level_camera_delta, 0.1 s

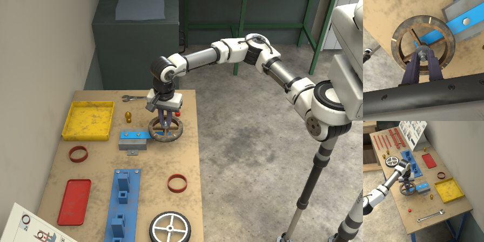R -56 905 938, 0 100 1, -96 0 27, 16. Base. Camera 1013, 0 69 72, 100 0 0

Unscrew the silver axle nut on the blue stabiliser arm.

R500500497499442499484 B500500500
